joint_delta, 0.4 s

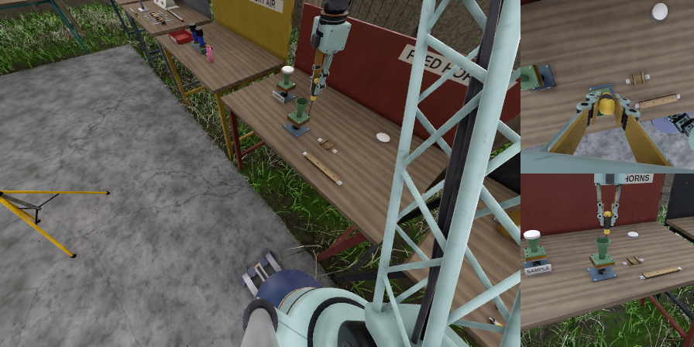R joints -24 41 78 -3 61 73, 855 358 258, 3 -4 -100, -73 -69 0, 31. Torso joints 143. Camera 42 242 710, 49 25 -84, 45 -89 0

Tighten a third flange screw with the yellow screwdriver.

R500502497500503555470
